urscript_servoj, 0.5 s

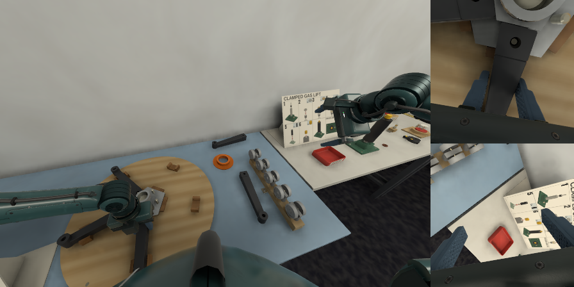R joints 126 78 -119 113 -104 61 -52, 512 -384 308, 62 0 -78, 78 0 62, 110. L joints 73 62 -107 126 63 -70 84, 315 238 40, 0 0 -100, 24 -97 0, 39. Torso joints 421. Base. Camera 114 -3 579, 77 -3 -64, -4 -100 0
servoj([2.1957, 1.3696, -2.0857, 1.9684, -1.8184, 1.0610, -0.9026]) # right
rq_move(0) # right
servoj([1.2664, 1.0805, -1.8678, 2.1960, 1.0970, -1.2160, 1.4654]) # left
rq_move(166) # left
set_torso([0.421])
set_base([0.000, 0.000, 0.0000])

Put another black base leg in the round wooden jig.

servoj([2.1746, 1.3259, -2.0935, 1.9918, -1.8639, 1.0976, -0.7617]) # right
rq_move(93) # right
servoj([1.3092, 1.1109, -1.8359, 2.2375, 1.1489, -1.2615, 1.4509]) # left
rq_move(143) # left
set_base([0.000, 0.000, -0.0001])
